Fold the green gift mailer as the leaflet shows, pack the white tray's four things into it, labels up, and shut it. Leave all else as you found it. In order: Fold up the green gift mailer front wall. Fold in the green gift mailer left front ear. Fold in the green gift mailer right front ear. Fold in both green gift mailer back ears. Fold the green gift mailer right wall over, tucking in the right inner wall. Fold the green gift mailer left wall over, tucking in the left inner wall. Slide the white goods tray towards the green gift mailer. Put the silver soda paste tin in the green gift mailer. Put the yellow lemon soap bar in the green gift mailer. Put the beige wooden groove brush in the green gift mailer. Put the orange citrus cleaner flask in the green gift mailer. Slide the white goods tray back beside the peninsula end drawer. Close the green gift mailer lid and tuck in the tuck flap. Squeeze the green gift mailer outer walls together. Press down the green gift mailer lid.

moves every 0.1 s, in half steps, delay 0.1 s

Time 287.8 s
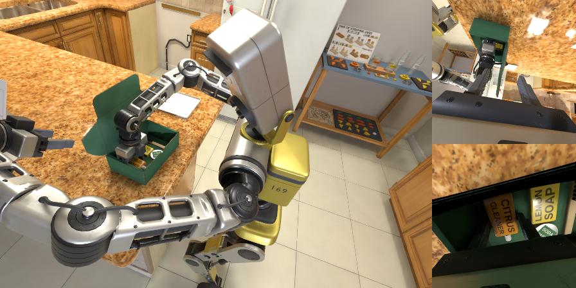C544 R443668382500600500539500592058e486595437 L411608351530565570408500540060e459589285

R503456499
R504412498e515450502
R505390499e521440501
R510394506
R524428538500502500500
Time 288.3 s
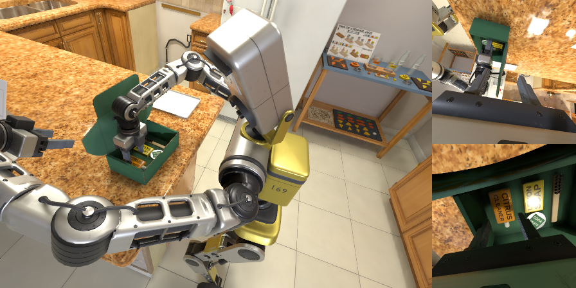C544 R444653381500600500539500592058e488586437 L411608351530564570408500540060e459589285

R540464573501504498500
R548488595501506498500
R550496598e554490592
R552502599500504500500e562494590
R552502599500506500500e567502586
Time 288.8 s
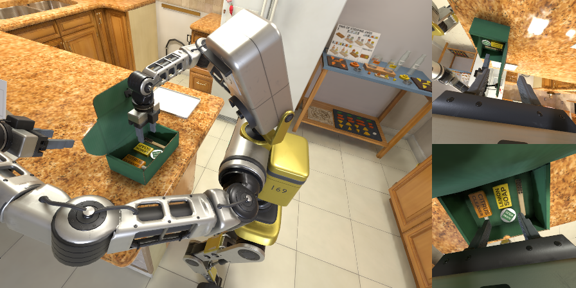C544 R454643400500600500542500591058e499580456 L411608351530564570408500540060e459589285

R549502600501506498500e570508580
R549502600501506498500e575512574
R550502598e580514568
R552502599501504498500
R550502598501506498500
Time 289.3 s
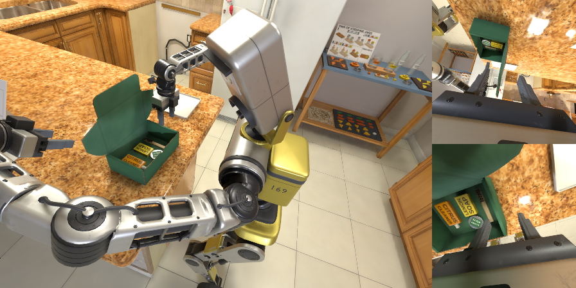C544 R468643426499600500547501589058e519582477 L411608351530564570408500540060e459589285

R550502598501508498462
R547508596499522497500
R544514593497542498500
R539524589493570496500e580538526
R538532584491594495500e576538518
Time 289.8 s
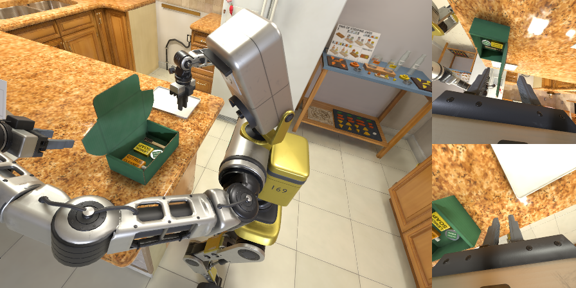C544 R481645452500600498562501579020e543592490 L411608351530564570408500540060e459589285

R533534581491606495500
R533536581490608497500
R533538581489608495500
R531534575489602495500
R517520548495564497500
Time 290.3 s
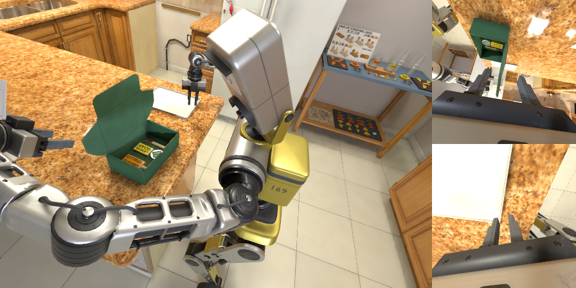C544 R490654474498599488600502496020e562605493 L411608351530564570408500540060e459589285

R506506518
hold
R499500497500500500500
hold
R500500500
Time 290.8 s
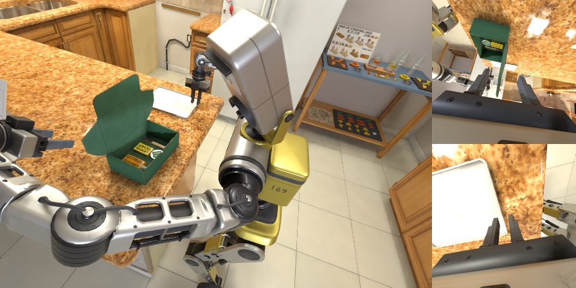C544 R493656480496599486594500467020e567608492 L411608351530564570408500540060e459589285

R500504500
R497532501
R495558501502498501500
R496554502
R500534500500500500480
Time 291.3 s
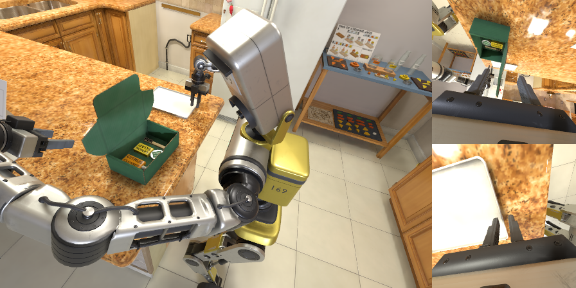C544 R492663480495599487595500468020e567608493 L411608351530565570408500540060e459589285

R500516500500500500500
hold
hold
hold
R491504504
R479504508
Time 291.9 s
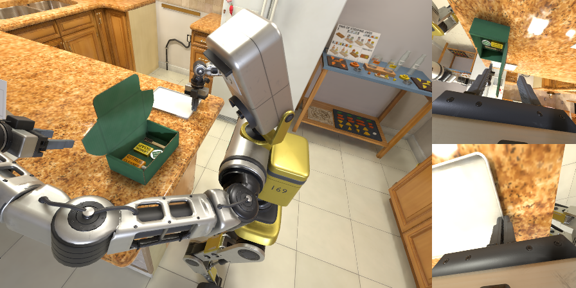C544 R492667481495599487595500468002e566609493 L411608351530564570408500540060e459589285

R463504515
R453504520 L500502504
R449504523 L510510525
R448504524e450476498 L521520550501500498500
R448504524 L526524561
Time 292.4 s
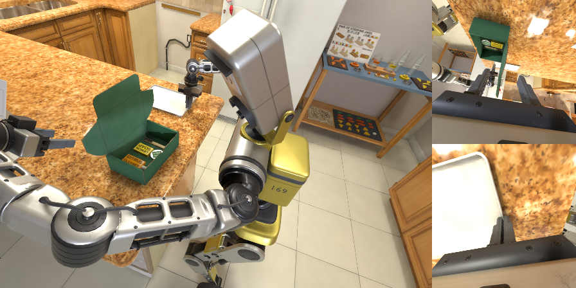C544 R483667484496599487595500468002e557605493 L412609353530564570408500540060e459589284

R446504523 L525524562
R449504523 L526526561
R449504523 L525528560
R447504522 L523532558
R448504520 L523534558e492502516
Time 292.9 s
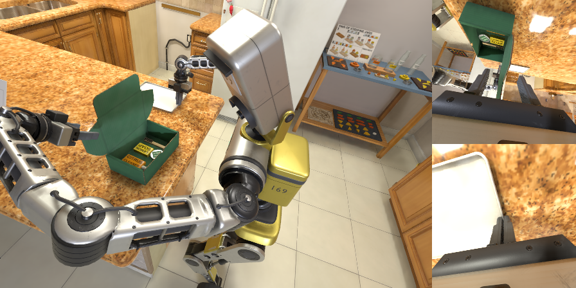C544 R469667490496599486595500468002e542601491 L419616369531564570408500540060e458591286

R459504517 L524534557e494498517
R471504513502500501518 L524532552
R483504508 L515520533
L504506512
hold
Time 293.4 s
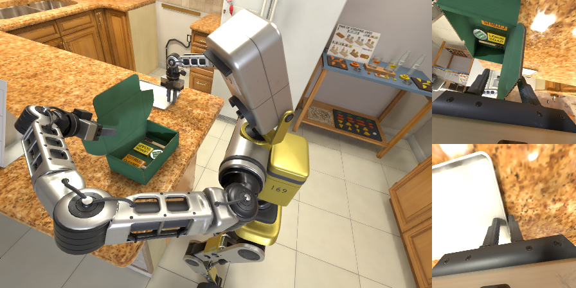C544 R460668494495599486595500468020e532601489 L425624382531564570408501540060e457591290

R500490500 L500500500500500500460
R500452500 L500500500500500500460
R501412494499498502536 L500500500500500500460
R509406466493488507500e527468502 L499500497500500500480
R516420432485474517500
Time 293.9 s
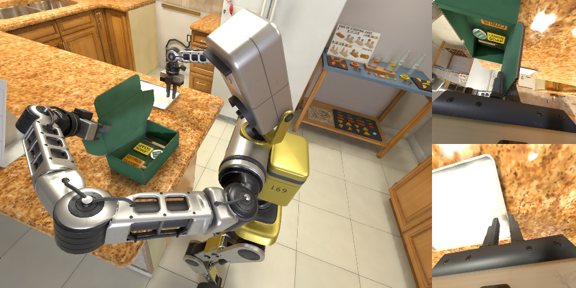C544 R460658494495599487595501469020e534598489 L425624382531564570408500539003e456591290

R522436410479466522500
R524442400475462525500
R524446395475460525500 L507500497503500507500
R519446397474464527500 L512500496506500513500
R496440406464484528500 L519502493507500519500
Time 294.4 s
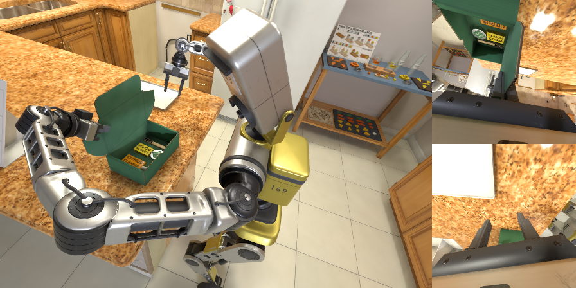C544 R465640471483593466598517496056e546597491 L426624382529564571408498539003e457591289

R464436422454508526500 L520502491508502521500
R429440440444536519500e496500500 L521504492510502522500
R407450453441554513500 L520504491510500522500
R418476438461540507500 L517506492509500520500
R443502421485516502500 L514506492507502516500
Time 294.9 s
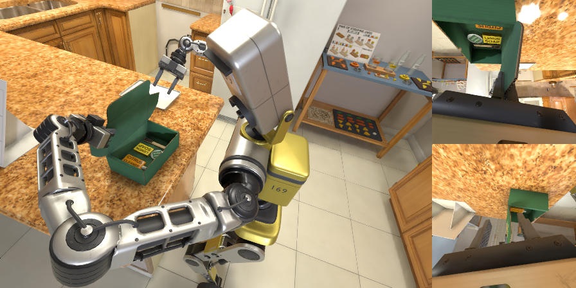C544 R453624451456566439590533471056e548598492 L431624380517562576410477538003e461592278

R470508442 L509504496504502509500
R489504479
R498502499
hold
hold
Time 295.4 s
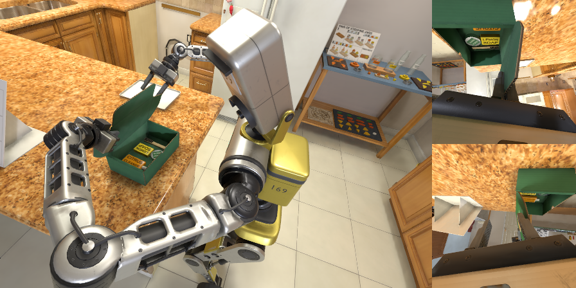C544 R446625441451561438587531463056e542597491 L433625379512561578413469538003e463593274

hold
R513506494
R527510486
R534512479
R534512471
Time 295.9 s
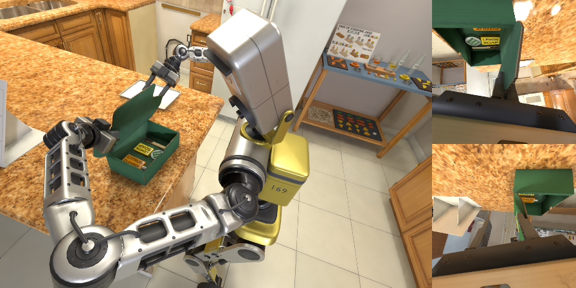C544 R448626439451561438587531463056e545598491 L433625379512561578413469538003e463593274

R527514463
R520512456
R510510452e495486497
R502508450e484484495
R501508449e480486495
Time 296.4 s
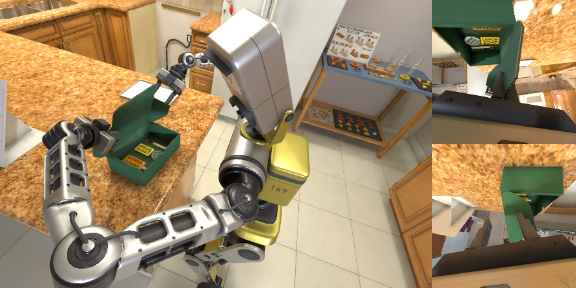C544 R455629430451561438587532463056e548598492 L433625379513561578413469538003e463593274

R500506451
R490502459
R477498469
R469496479503488499500
R470494484507478497500
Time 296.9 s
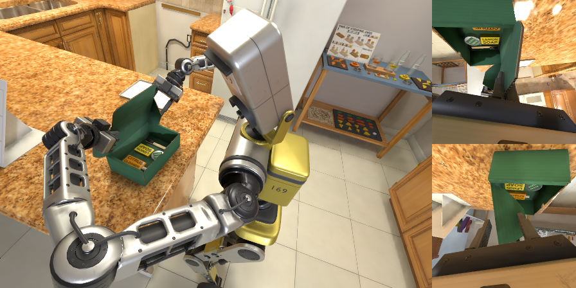C544 R453630418452562438587531463057e541594490 L433625379513561578413470538003e463593274

R480494490504484498500
hold
hold
R499500502500500500460
R497500501500500500460
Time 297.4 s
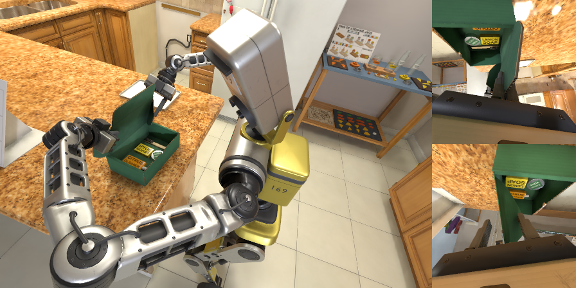C544 R449629416460564435591531474057e533594488 L433625379513561578413470538003e463593274

R497500501500500500460
R500500500
hold
hold
L498500499500500500527
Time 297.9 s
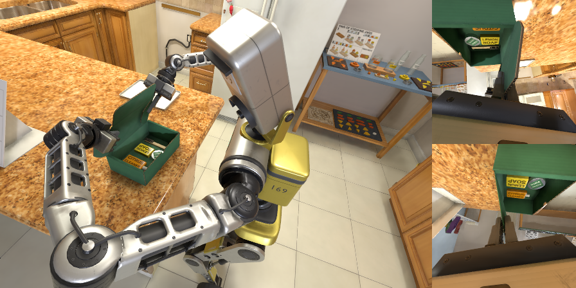C544 R448628416459564435591531473007e533594488 L433625379513561578413469538003e463593274

hold
hold
hold
L499496495
L492478463
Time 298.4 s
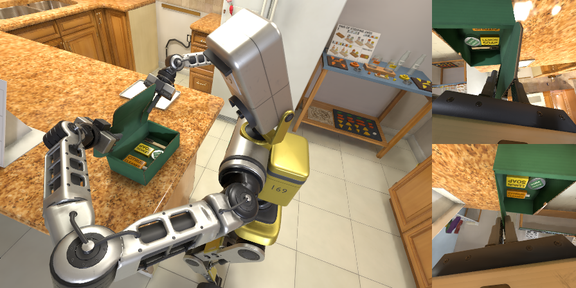C544 R448628416459564435591531473007e533594488 L433625379513561578413469538030e463593274

L484456430
L477446418
L467448431500500500526e520490479
L442464469
L423488507
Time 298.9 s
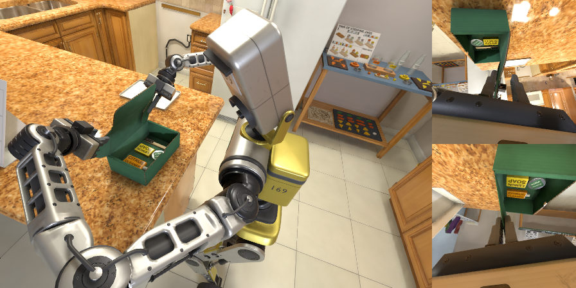C544 R448628416459564435591531473007e533594488 L428615363512561579413469537044e468592267

L435538521
L461574518
L482558510
L495522504
hold
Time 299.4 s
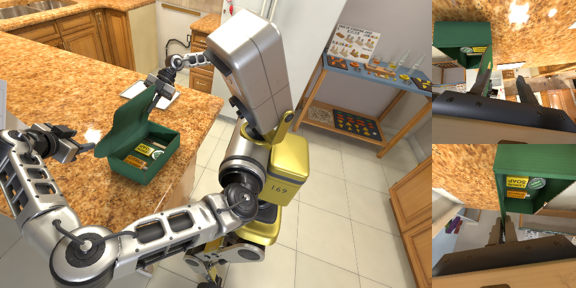C544 R448628416460564435591530473007e533594488 L414623366513561578413470538056e462596276

hold
L513504494
L531508488
L540512489
L544512497e520500470
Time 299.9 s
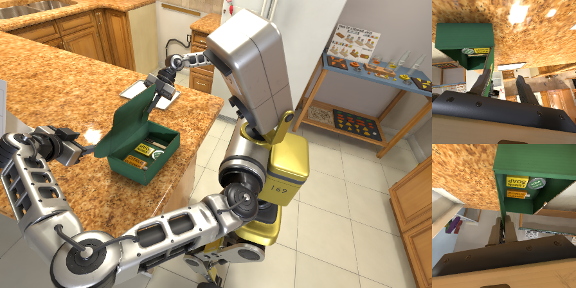C544 R448628416460564435591531473007e533594488 L417624365512561578413469538056e463596273

L546514505e520494475
L547512515
L541512525
L537508535
L535506538
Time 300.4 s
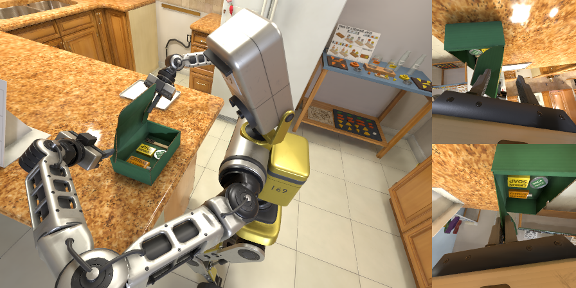C544 R449628416460564435592531474006e533594488 L429627366512561578413469538056e467596267

L537506539501500498489
L530504532
R499504497501500503500 L518504520502498501500
R505504496504500509500 L513506510505498510500
R511508493508502517500 L514508499509500520500
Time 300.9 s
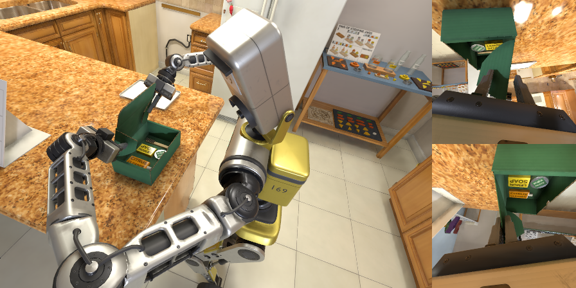C544 R449628416460564435591531474006e534594488 L437629374512561578413469538045e467595269

R518514490514502527500 L519516493511500528500
R523518489516500535500 L521522489514500534500
R524522487518500539500 L523528489518500539500
R524526487520500540500 L522530490520500540500
R522526487518498536500 L519528493517500538500
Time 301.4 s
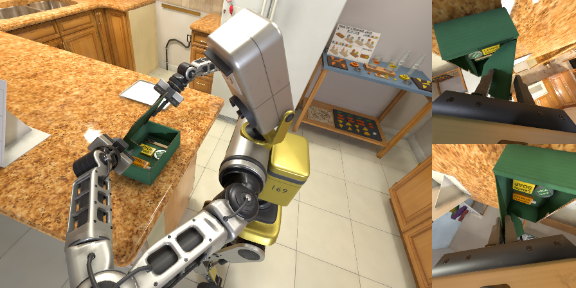C544 R454631414442558442579557478007e542595490 L442633372497553585425443533045e473600259

R519524488515498533500 L516526493514500534500e525516475
R516522489512498526500 L512522496512500526500
R511516490507498519500 L508518498510500518500
R507510493504498509500 L503510499505500510500
hold
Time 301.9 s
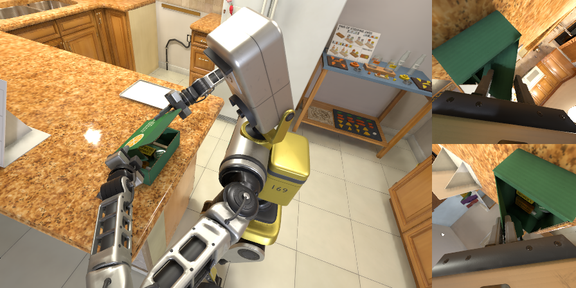C544 R458636412427546449559579487007e547600492 L446640370484538591445420524045e479605254

R500502496 L500500500
hold
hold
R498502496501500498500 L497500501
R495502497 L493500503
R491502499500504500500 L489500503
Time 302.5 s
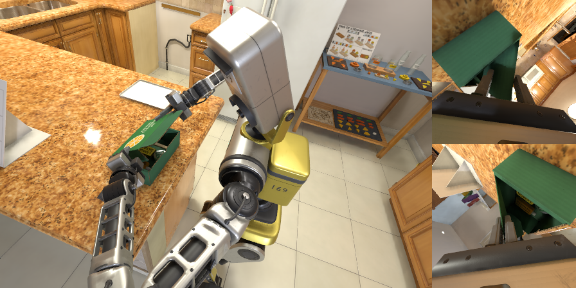C544 R459636412427545449558580487006e547601492 L446640370483537591446419523045e479605253

R485502502500506500500 L485500505
R482502503500506500500 L485500505
R481504505500506500500 L485502505
R485504505500506500500 L488500504
R488504504501506498500 L491500504
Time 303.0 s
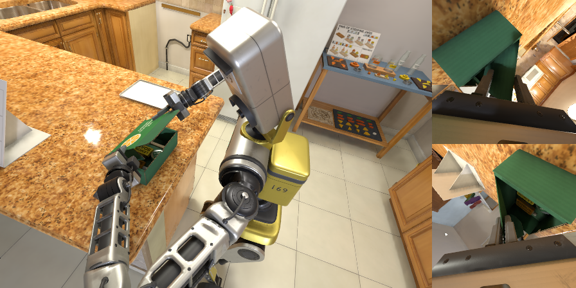C544 R456636412425545452557580485006e545601492 L443640371483537591446419523045e477606255

L493500503
hold
hold
L510486461500496500500
L520466425501494503500
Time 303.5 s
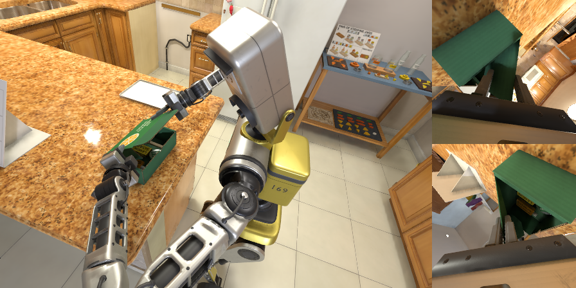C544 R455636413424545454557580484006e544601492 L442640371483538591446419523045e477606255

L516436435
L509414470502498501511
L508406502500500500500
L516414524
L532440552
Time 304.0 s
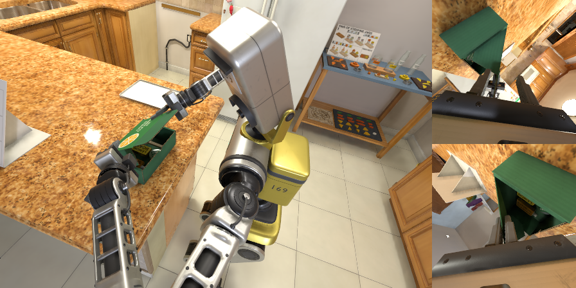C544 R454636413424545454557580484006e543601492 L445622360479537591446418521056e490607247

L546466578e451450538
L554478589e446432554
L554482584
L545504558504504498500
L523530531508504498500
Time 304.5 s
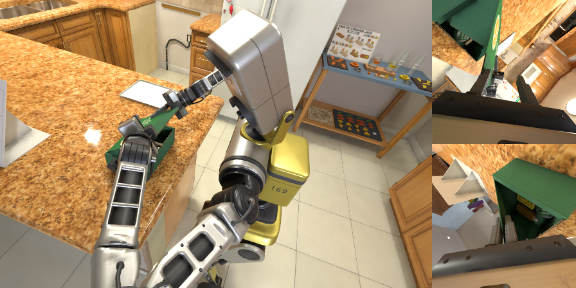C544 R454637416422546458557581484007e545602492 L458612378480538590447418523056e478593257

L508542514511504497500
L504540498508504498500
L499540497505502499500
L489548498
L481550500
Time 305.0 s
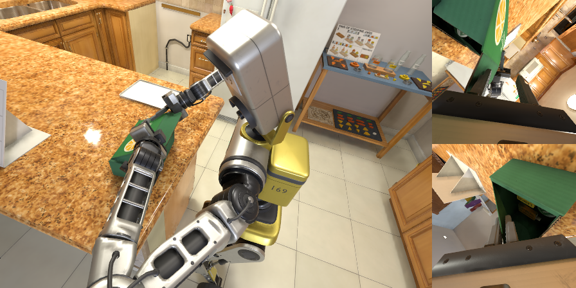C544 R454638413424547456558581486009e543601491 L462620382486533593447418521054e475597259

L475550503
L468546506
L465540507
L460534508
L462524509
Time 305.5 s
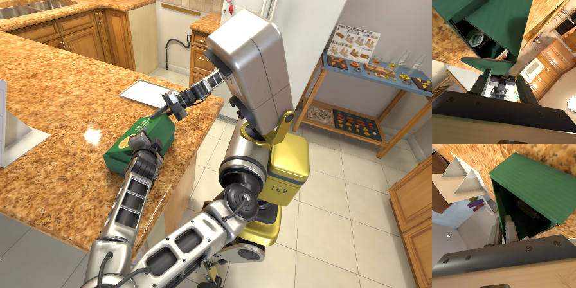C544 R454637414423545456557581484007e543602492 L459630383487533593446419521055e472602261

R506504494501496505500 L475520503502498508500
R509508494504496512500 L490518497505498515500
R511514493507498516500 L500518493506498520500
R511514493507498519500 L502522492508496521500
R511516493507496519500 L501522494508496521500
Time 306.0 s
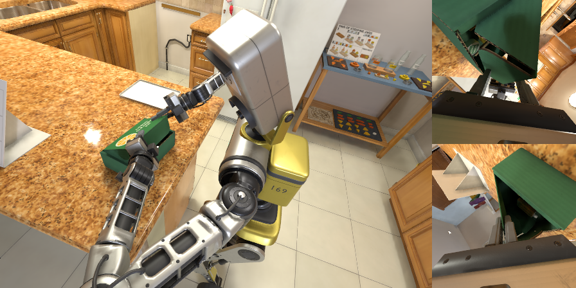C544 R455638413420540456550585486007e544606492 L456635385485529594453414519056e470610261

R510514495507496516500 L500518493507498519500
R509510494506498513500e511552502 L499514495505498515500e510524495
R507508497504498509500e514562499 L498510496503498511500e511530497
Re513540498 L497506498e509526496
Le505512496
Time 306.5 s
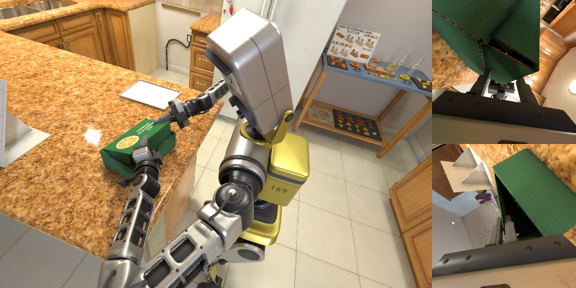C544 R456641412415531458539592491007e546617493 L457640384480521596466407514056e473622259

R502500501502500501500
hold
hold
R502502497502498504500e505522499
R502506497505498508500e510544495 L495502497499498502497
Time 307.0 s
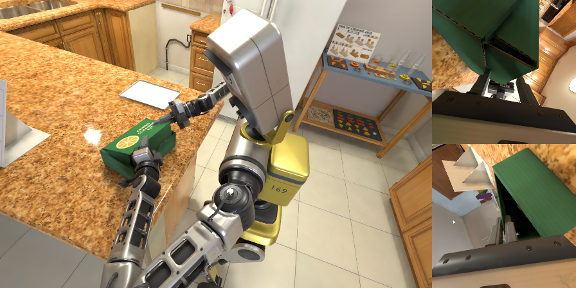C544 R457641412415531458538592491007e547619492 L457640384480521596466407513056e474624259

R503506495505498508500e510544495 L493496496492502502500
R503504495504498505500e508532495 L494490494484508500500
Re506528494 L493484493479508499500e488416504
R504504498502498504500 L495484492481508500500e494420506
R503504499504498505500e510524495 L497486493481510500500e497416512
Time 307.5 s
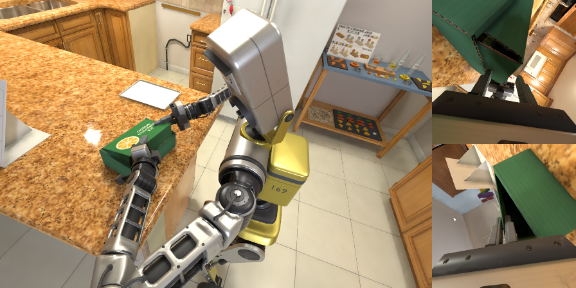C544 R457642412413528459534594493007e549629491 L457638383484530594467409523053e472612260

R502506501e510522495 L495484492479510499491e502414513
R502504501502498504500e510522492 L503482490477510500500
R501504498504498505500e509522494 L511482490474512500500
R501504498e505524491 L518486490471516498500
R500504500503500502500e507522493 L520484491471516498500
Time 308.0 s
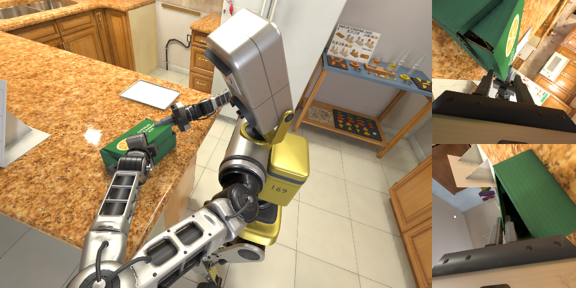C544 R457643411413525458530595495007e551635489 L457634380493549587470416545044e472594262

R502506501504500505500e511526490 L511476493468518499496
R502506501505500508500e513532487 L500458500462520498500
L485456509460522497460
L472472518464520497500
R500502500502500501500 L469514521472514499500
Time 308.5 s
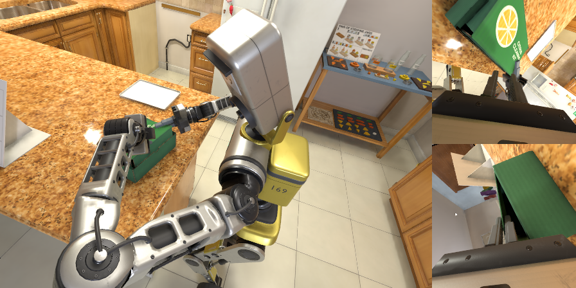C544 R458644411412523459526596497007e554642487 L458626380508574567479435574010e468585272

L469564521481510500500
L475584515488506500500
L489566507
L499536502
L501514498
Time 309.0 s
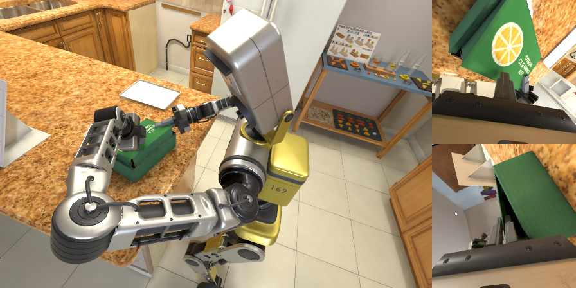C544 R458644411412523459526597498007e554642487 L452638384514584553486449585000e460586285

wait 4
R500498500
hold
hold
R500498500e502516492
Re508534484
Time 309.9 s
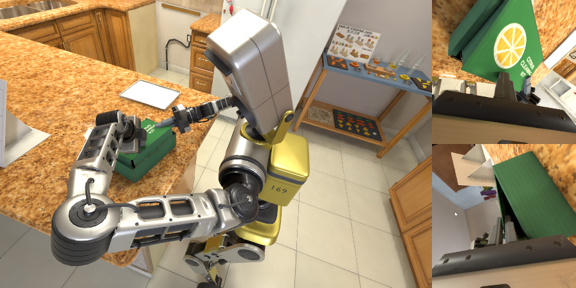C544 R458644411412523459526597498007e554642487 L452640384514583554486448584000e460587285

Re510544476
Re509546473
Re510550469
Re510552464
Re509554459
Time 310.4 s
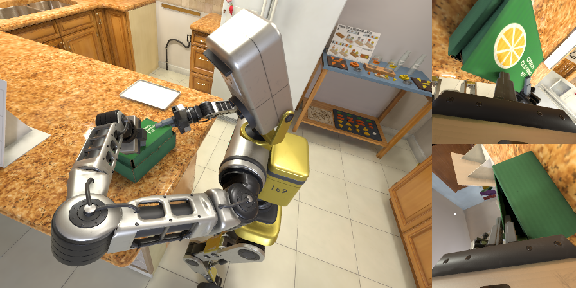C544 R458644411412523459526596498007e556653481 L452640384514583554486448584000e460587285

Re508554453
Re506556448
Re505556442
Re502554436
R500498500500502500510e501548437
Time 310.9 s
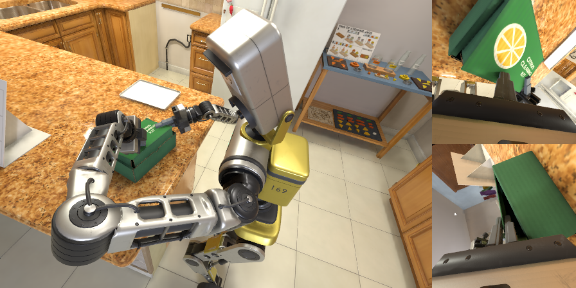C544 R458644411412523459526596498007e558667468 L452640384514583554486448584000e460587285

Re498528461
R500496500500500500500
R500496500499498502500
R501498503499494502500
R506500509497492501500
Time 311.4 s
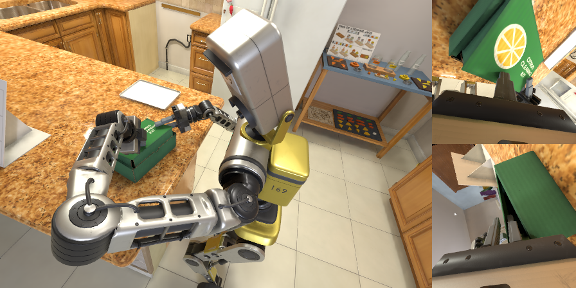C544 R458643411412523459526597498017e558673461 L452640384514583553486448584000e460587285

R514498516496490502500
R525496525496488502500
R532494531496488502500
R534494540496488502500e565436547
R535490550496490502500e567428543 L500504500
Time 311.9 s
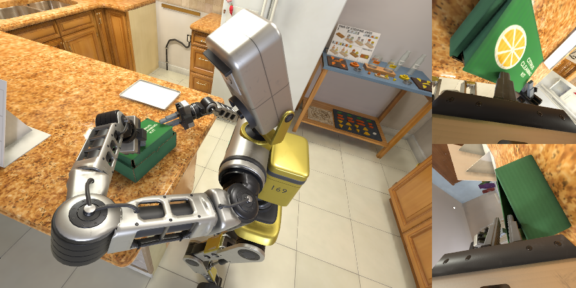C544 R463643416416521450525597498017e568664471 L452640384514583554486448584000e460587285

R528480562496492502500e558430535 L500512500
R521468569497492501500e541454518 L501522498500502500500
R510456572497492501500e516482505 L501528498
R503454565497494501500e498498503 L504530498
R499470539e493502503 L503528499
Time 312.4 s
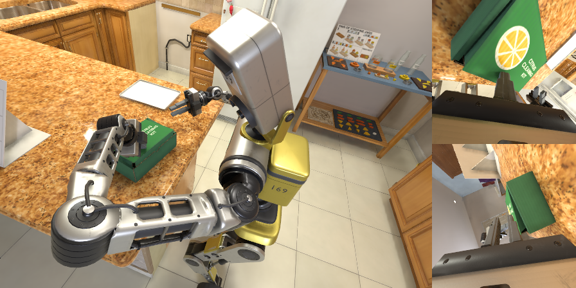C544 R470636433420518443524597498017e580650478 L452644384514583553486448584000e459589284

R500490512e497502501 L501524498
Re500502500 L501528498
L501528498
L501528498e497500510
hold
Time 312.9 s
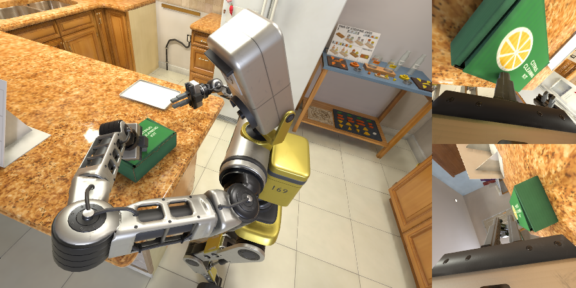C544 R470632438421517442523597497017e579650478 L453646384513582555487446583000e459590284

hold
hold
hold
hold
R493504503
hold
